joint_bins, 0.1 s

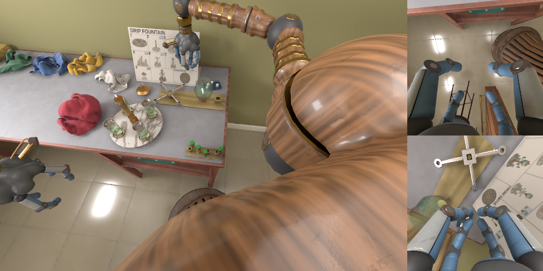R joints 52 84 -88 83 -97 90 -98, 771 -385 1030, 1 0 -100, 64 -77 1, 21, tips 0 -21 179, 21 0 179, 0 21 179, -20 0 179. L joints 81 92 -95 137 -92 84 -34, 459 359 1050, 0 0 -100, 0 -100 0, 90, tips 0 55 179, 55 0 179, 0 -55 179, -55 0 179. Torso joints 382. Base. Camera 90 -35 1607, 39 -26 -89, -55 -83 0

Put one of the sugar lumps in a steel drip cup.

136 127 127 130 128 126 121 28 128 128 128 128 128 128 128 128 128 128 128 128 128 128 128 128 128 128 128 117 128 128 128 128 128 128 128 128 128 128 128 128 128 128 128 128
